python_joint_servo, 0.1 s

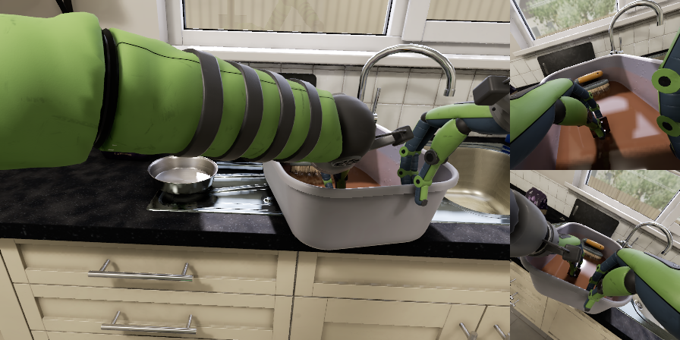R joints 14 12 -22 102 48 38 -82, 591 -502 122, 14 17 -98, 97 19 17, 12, tips 15 23 147, 23 49 145, 6 50 144. L joints -56 81 -13 41 -53 45 97, 682 -415 53, 29 -27 -92, -95 -17 -25, 16, tips 15 -26 147, 23 -56 144, 6 -59 143. Torso joints 428. Camera 164 -273 335, 91 2 -42, 3 -100 3
right.servo_j([0.243, 0.203, -0.383, 1.777, 0.832, 0.661, -1.434])
right.gripper.move(0.012)
right.move_thumb(0.015, 0.023, 0.147)
right.move_index(0.023, 0.049, 0.145)
right.move_middle(0.006, 0.050, 0.144)
left.servo_j([-0.985, 1.412, -0.221, 0.709, -0.932, 0.777, 1.685])
left.gripper.move(0.016)
left.move_thumb(0.015, -0.026, 0.147)
left.move_index(0.023, -0.056, 0.144)
left.move_middle(0.006, -0.059, 0.143)
torso.move(0.428)

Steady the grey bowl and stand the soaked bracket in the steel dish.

right.servo_j([0.243, 0.202, -0.384, 1.779, 0.831, 0.661, -1.434])
right.gripper.move(0.000)
right.move_thumb(0.015, 0.030, 0.147)
right.move_index(0.022, 0.043, 0.142)
right.move_middle(0.006, 0.048, 0.143)
left.gripper.move(0.006)
left.move_thumb(0.015, -0.030, 0.146)
left.move_index(0.023, -0.051, 0.144)
left.move_middle(0.006, -0.054, 0.143)
